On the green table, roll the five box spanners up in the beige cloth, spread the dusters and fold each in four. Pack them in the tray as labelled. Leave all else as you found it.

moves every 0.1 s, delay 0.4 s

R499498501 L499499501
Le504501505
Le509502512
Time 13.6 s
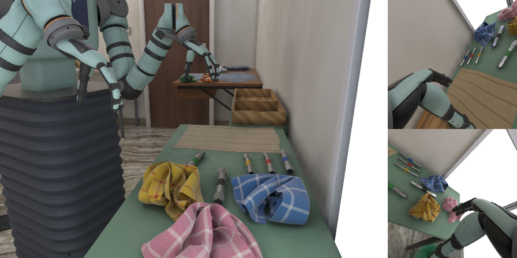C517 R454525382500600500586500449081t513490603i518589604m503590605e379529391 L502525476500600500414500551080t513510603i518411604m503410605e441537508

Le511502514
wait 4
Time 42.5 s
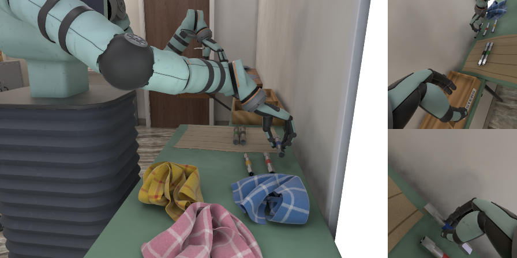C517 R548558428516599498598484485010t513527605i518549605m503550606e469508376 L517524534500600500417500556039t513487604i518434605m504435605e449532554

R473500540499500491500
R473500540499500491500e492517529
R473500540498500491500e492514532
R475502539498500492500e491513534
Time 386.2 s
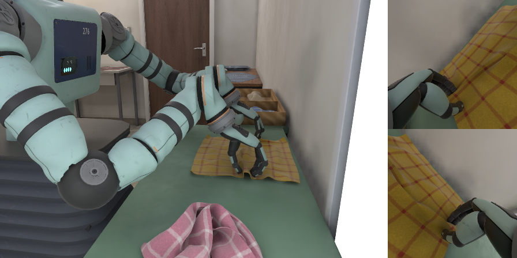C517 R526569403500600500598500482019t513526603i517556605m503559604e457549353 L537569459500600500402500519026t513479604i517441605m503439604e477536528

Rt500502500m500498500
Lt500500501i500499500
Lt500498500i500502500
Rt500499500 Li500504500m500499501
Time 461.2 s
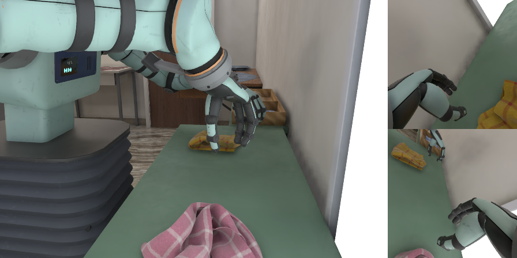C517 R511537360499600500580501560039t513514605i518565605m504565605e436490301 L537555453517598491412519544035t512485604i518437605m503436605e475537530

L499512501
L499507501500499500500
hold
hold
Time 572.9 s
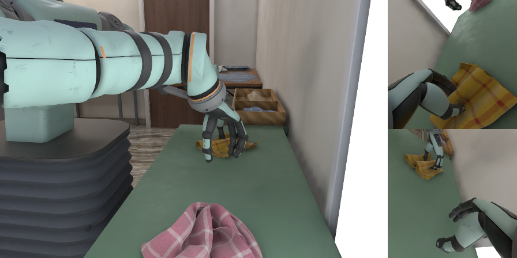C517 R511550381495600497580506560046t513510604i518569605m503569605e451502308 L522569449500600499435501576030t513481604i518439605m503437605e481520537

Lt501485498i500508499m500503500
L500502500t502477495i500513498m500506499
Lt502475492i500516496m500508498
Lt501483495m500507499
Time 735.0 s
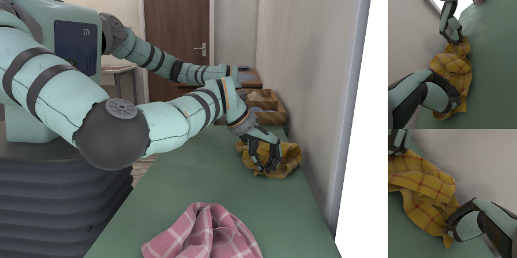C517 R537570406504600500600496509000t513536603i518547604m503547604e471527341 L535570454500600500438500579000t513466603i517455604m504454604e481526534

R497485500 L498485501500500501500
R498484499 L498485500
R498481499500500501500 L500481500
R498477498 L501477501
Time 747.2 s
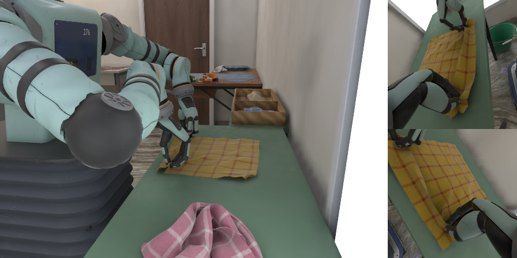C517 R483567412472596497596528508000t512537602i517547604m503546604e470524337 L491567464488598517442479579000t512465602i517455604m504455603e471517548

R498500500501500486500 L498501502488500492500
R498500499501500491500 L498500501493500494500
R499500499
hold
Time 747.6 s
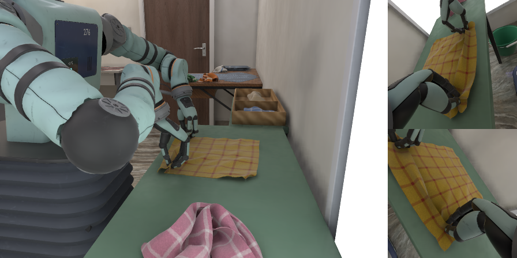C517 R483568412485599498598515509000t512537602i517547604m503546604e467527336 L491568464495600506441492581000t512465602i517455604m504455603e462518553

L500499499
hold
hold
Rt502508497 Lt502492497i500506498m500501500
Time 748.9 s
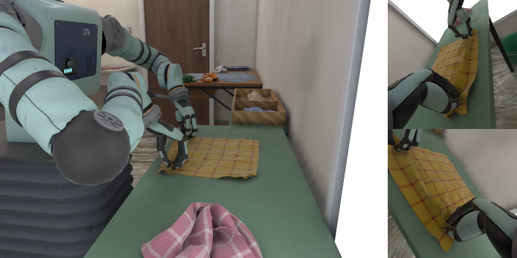C517 R483569412495600499599506508006t513532604i517549605m503550605e466530336 L491569464502600497442504581006t512470604i518452604m504451605e458518555

Rt500497500i501505500m500503500 L497500502t500504500i500497500m500497500
L498500502i500497500m500497500
Rt500496500i501506500m500503500 L498499503t500506500i500496500m500496500
R498500499i500505500m500503500 L497500503t500506500
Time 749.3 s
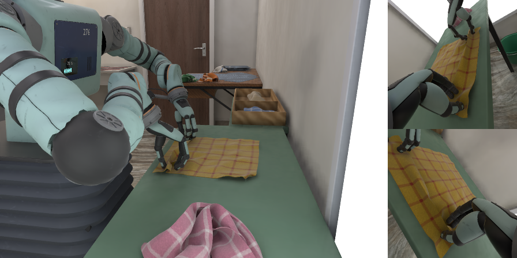C517 R483569412494600499599506508018t513524604i517555605m503555605e466530336 L490569465502600497442504581019t512476604i518445605m503445605e457518556

Rt500496500i500506500m500505500 L497500502t500507500i500496500m500496500
Ri500505500 L497500502t500508500
Rm500504501 L498500502m500497500
Ri500503500 Lt501507501i500499500
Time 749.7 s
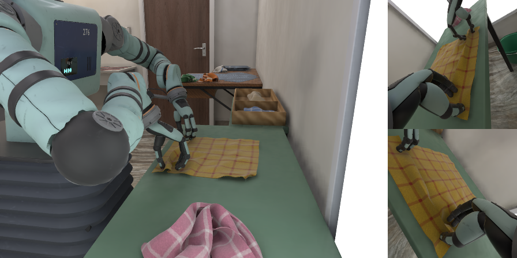C517 R483569412494600499599506508026t513520604i518559605m503558605e466530336 L489569466502600497442504581026t512480604i518440605m503441605e456516557

hold
hold
Ri500501501
R499499500t500501500i500503501 L500499499e498505499
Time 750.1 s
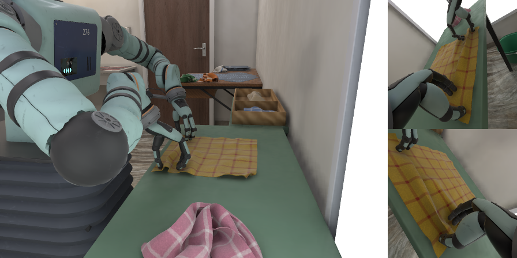C517 R483569412495600499599505508031t513518604i518563605m503561605e466530335 L489569467502600497442504581035t513485604i518438605m503437605e455516558

R500493500t500505499i500499500m500499500 L501494498503500502500e490531492
R500486500500501500500t501509498i500495499m500497499 L502487498506499504500t500502500e483557480
R500482499t500499500i500497500m500499500 L502483499507499505500t500499500e491555473
R501481499500501499500t500493501i500502501m500503501 L503482499508500504500t500495500i500502500m500501500e508531476
R505486498501503499500 L508486498505495502500t500496500i500501500e516512484
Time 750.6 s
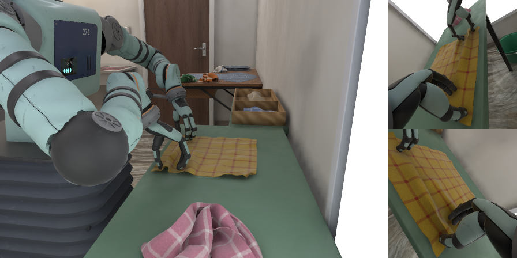C517 R483568412494600499599506508031t513519604i518564605m503562605e466529336 L489568467500600499442501581037t513488605i518438605m503437605e453521556

R509491498501505499500i500501500m500502500 L515491498502489500500t500499500i500498500m500498500e515504490
R511494497500505499500t500495500i500503500m500504500 L517494498500487500500t500503500i500495500m500496500
R511494497499505498500t500499500i500501500m500501500 L517494499499487499500t500501500i500497500m500498500
R511494497500505498500t500495500i500505500m500505500 L517494499500486499500t500505500i500495500m500496500
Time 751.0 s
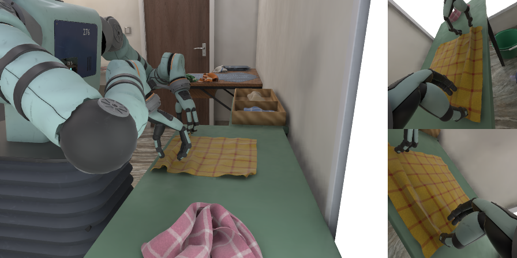C517 R485561412495600500600505504034t513517605i518563606m503563606e469525336 L493562467494600508437490577034t513485605i518439605m503438605e454536547

R510494498500505498500 L516494499500486499500
R510498497500505498500t500496500 L513497498499487498500m500497500
R509501497500505499500 L511501498499487497500t500501500
R508503497500505499500 L509503499499487497500
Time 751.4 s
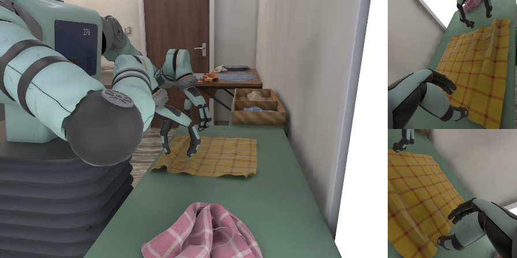C517 R490559411497600500600503498039t513514605i518565606m503565606e471523337 L500560466493600506424491564040t513487605i518434605m503434605e459536544

R507503498500504498500 L508503499499487497500
R507503498500504498500 L509503499499486497500
R508504498500505499500 L509502498499486497500
R508504498500505499500 L509503498499487497500
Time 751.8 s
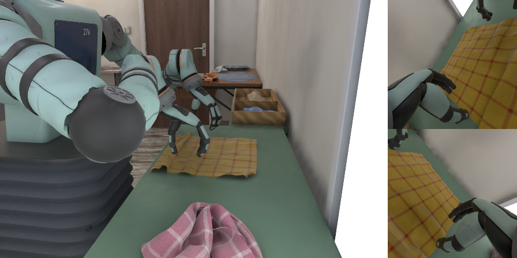C517 R495560409499600500599501490046t513510605i518568606m503568606e471523337 L506561466495600503412494547046t513490605i518432605m503431605e461539541

R508503498500504499500 L508503499499488497500
R504501498500502499500 L505501499499492498500
R500499499500501499500
hold
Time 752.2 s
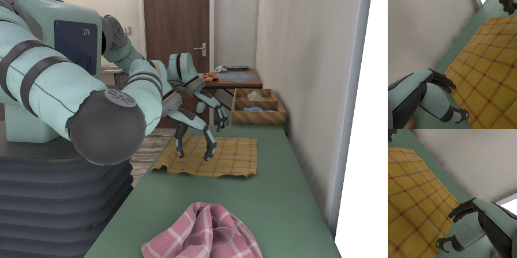C517 R499562409501600500598499483046t513510605i518568606m503568606e471524338 L510562465498600501404498528046t513490605i518432605m503431605e462543537

hold
L491499499501505501500
L484498498501509501500
L483498497501510501500
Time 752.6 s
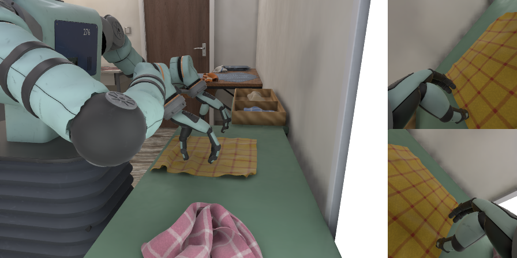C517 R500563408502600500598498480046t513510605i518568606m503568606e471524338 L512563465500600500402500521046t513490605i518432605m503431605e462544535

L483498497501511502500
L483498497501511502500e495499505
L483498497500511502500
L482498497500511502500
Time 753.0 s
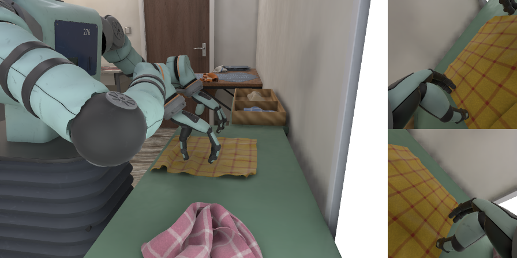C517 R500563408502600500598498480046t513510605i518568606m503568606e471524338 L507563464499600501405499531046t513490605i518432605m503431605e460543537

L483499497501510501500
L488503498500506500500
L494506500499503499500
L496507501499502498500
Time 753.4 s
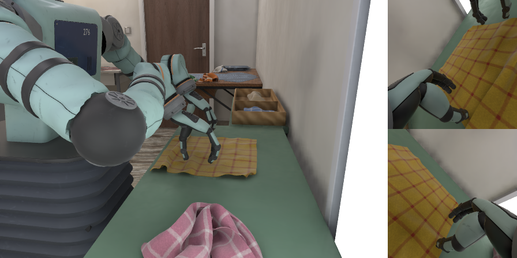C517 R500563408502600500598498480046t513510605i518568606m503568606e471524338 L499563463496600502412496547046t513490605i518432605m503431605e458542540

L496508500499501498500
L496508500499501498500
L497507500499501498500
L498504500499501499500
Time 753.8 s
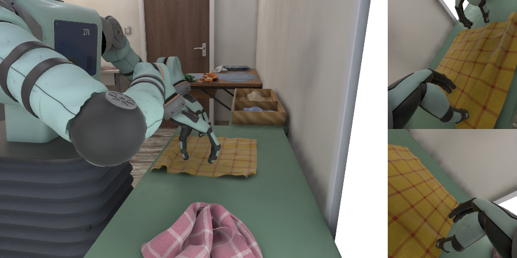C517 R500563408502600500598498480046t513510605i518568606m503568606e471524338 L496566463498600502415497553046t513490605i518432605m503431605e454543542

hold
hold
hold
hold
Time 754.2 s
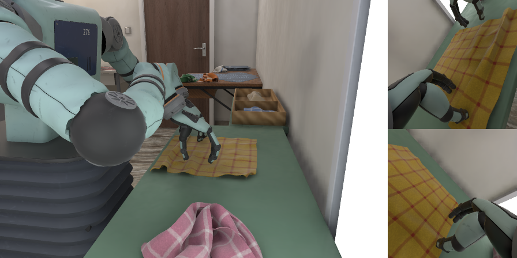C517 R500563408502600500598498480046t513510605i518568606m503568606e471524338 L495569463500600500416500555046t513490605i518432605m503431605e449544543

L499499500
hold
L499500499
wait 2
L499499500t500502500i500498500m500498500
L498500500m500497500
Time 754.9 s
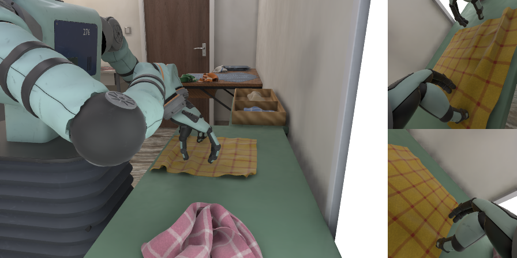C517 R500563408502600500598498480046t513510605i518568606m503568606e471524338 L495569463500600500416500555046t513490605i518432605m503431605e449544543

L497500501t500505499i500497500m500495500
Li500497500
L498500501t500507500i500496500m500495501
L498500501t500503500i500496500m500495500
L498500501t500503501i500495500m500494501
L497500501t500501500i500497500m500494500
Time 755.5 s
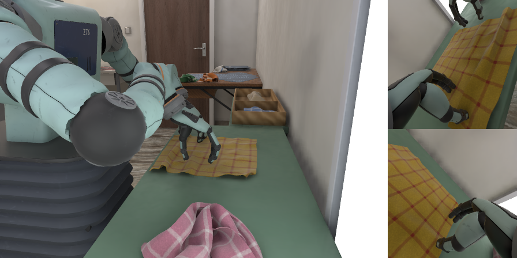C517 R500563408502600500598498480046t513510605i518568606m503568606e471524338 L494569463500600500416500555051t513493604i518429605m503428605e448544543

Lt500502500i500497500m500494500
L498500500t500502500m500494500
L498499501t500505500i500497500m500494500
L497500501i500498500
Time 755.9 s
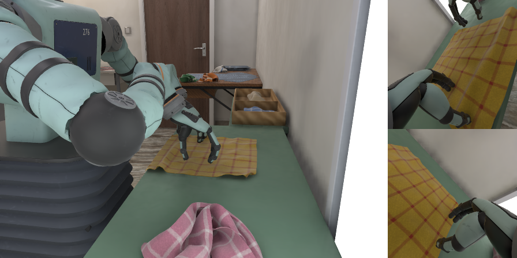C517 R500563408502600500598498480046t513510605i518568606m503568606e471524338 L494569464500600500416500555061t513497605i518424605m503424605e447543544

L498500501t500504500
hold
Lt500502500
Lt500495500i500504500m500502500
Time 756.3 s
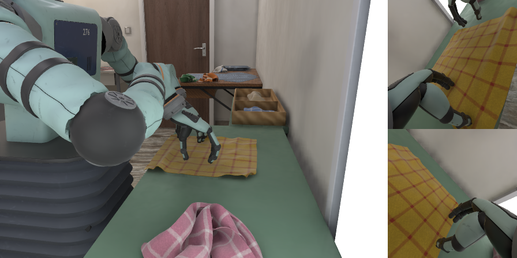C517 R500563408502600500598498480046t513510605i518568606m503568606e471524338 L493569464500600500416500555068t513500605i518421605m503418605e447543544

Lt501489501i500507501m500505501
L500497500501500502500t501484501i500510501m500507501e475538467
L503491499503500504500t501489500i500507500e463565429
L505486499504500506500t500497500i500502500
L506484498505500507500t499511499i500492499m500498500
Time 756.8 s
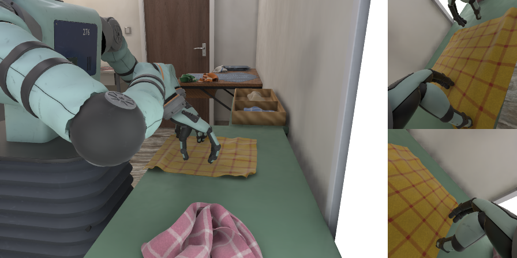C517 R500563408502600500598498480046t513510605i518568606m503568606e471524338 L493569464500600500416500555065t513498605i518423606m503419605e447543544

L509487499504498504500t499511499i500493499m500498499
L511493501501494500500
L512498501500491498500t500502500i500501500m500501500
L512499500499490497500t500494500i500505500m500503500e500505490
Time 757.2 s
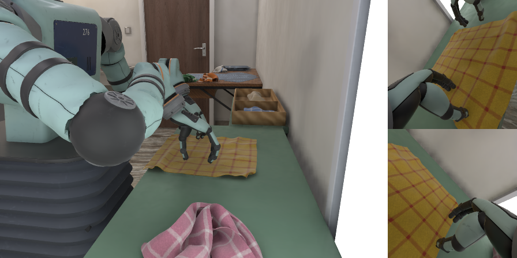C517 R500563408502600500598498480046t513510605i518568606m503568606e471524338 L496564464491599505417489554057t513494605i518425606m503423606e444558526

L513499499499491496500t500497500i500504500m500504500
L513499499499491496500t500498499i500502500
L513499500499490496500t500498500i500504500m500502500
L513499500498491496500t500500499i500502500
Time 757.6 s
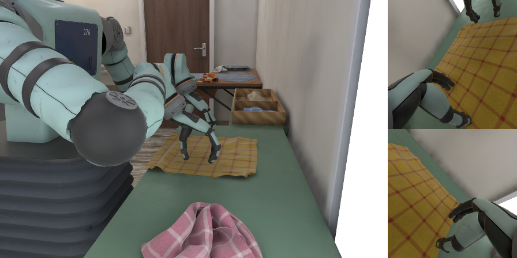C517 R500562408502600500598498480046t513510605i518568606m503568606e471524338 L502563464493600504410492543057t513495605i518426605m503424605e448558523

L513499500498491496500t500499500m500502500
L513499500499490496500t500495500i500503500m500502500
L510499500499492497500t500498500i500502500
L504499500t500498500
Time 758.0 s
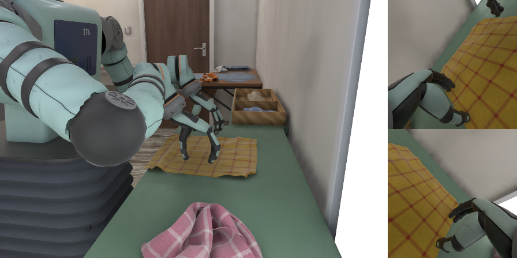C517 R500563408502600500598498480046t513510605i518568606m503568606e471524338 L508564464498600501405498530053t513494604i518429605m503427605e449560520

Lt500492500i500505500m500503500
Lt500499500i500501500m500500501
Li500499500m500502500
Le506494509
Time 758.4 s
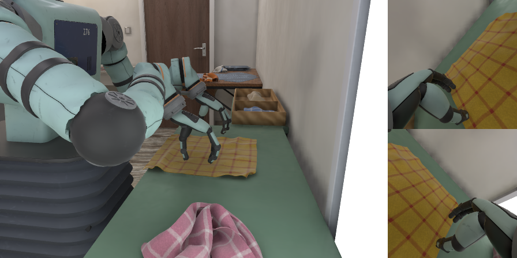C517 R500563408502600500598498480046t513510605i518568606m503568606e471524338 L512564464501600499402501521048t513491604i518431605m504428605e449560518

L500498499e519480528
Lm500501500e528467539
L499499500500500500500e530459540
Le531454535
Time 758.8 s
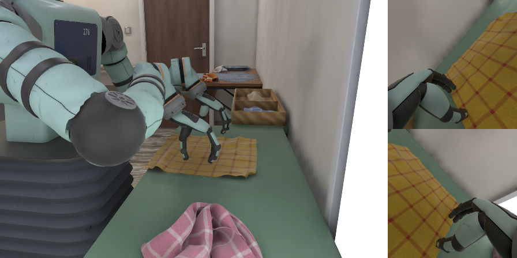C517 R500563408502600500598498480046t513510605i518568606m503568606e471524338 L512564464501600500402501521046t513489604i518432605m504431605e450559520

Le530452529
Le529451522
Le527451516
Le524453510
